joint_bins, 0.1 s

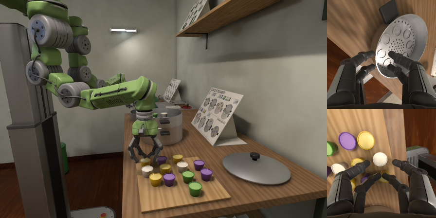R joints 30 -23 71 54 135 127 -63, 416 -394 920, 0 0 -100, -98 22 0, 50, tips 18 -33 147, 18 33 147, -18 8 147, -18 -8 147. L joints 60 -3 51 57 158 131 -133, 390 528 943, 35 -22 -91, 77 -48 42, 29, tips 18 23 146, 18 -23 146, -18 -23 146, -18 23 147. Torso joints 801. Base. Camera 365 -1035 1242, 18 96 -21, 98 -19 -2

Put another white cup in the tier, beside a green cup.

128 129 127 125 132 122 132 101 128 128 128 128 128 128 128 128 128 128 128 128 128 129 126 129 128 128 128 59 128 128 128 128 128 128 128 128 128 128 128 128 129 128 128 128
